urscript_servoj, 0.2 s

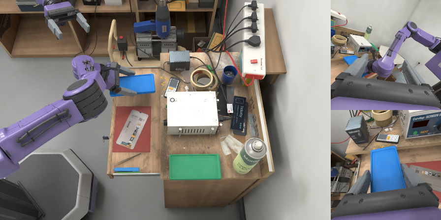R joints 91 12 50 85 20 94 104, 593 -151 101, 59 -49 -64, -64 -77 0, 85. L joints 107 35 43 85 55 -75 94, 522 41 318, -15 -99 -7, -94 12 32, 94. Torso joints 738. Camera 247 -689 1112, 31 32 -89, 70 -71 -1
servoj([1.5848, 0.2122, 0.8732, 1.4883, 0.3445, 1.6413, 1.8199]) # right
rq_move(24) # right
servoj([1.8621, 0.6190, 0.7581, 1.4887, 0.9542, -1.3098, 1.6348]) # left
rq_move(0) # left
set_torso([0.738])

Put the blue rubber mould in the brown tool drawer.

servoj([1.4594, 0.1622, 0.8658, 1.3360, 0.3132, 1.5663, 1.8531]) # right
rq_move(50) # right
servoj([1.8623, 0.6198, 0.7581, 1.4901, 0.9540, -1.3100, 1.6340]) # left
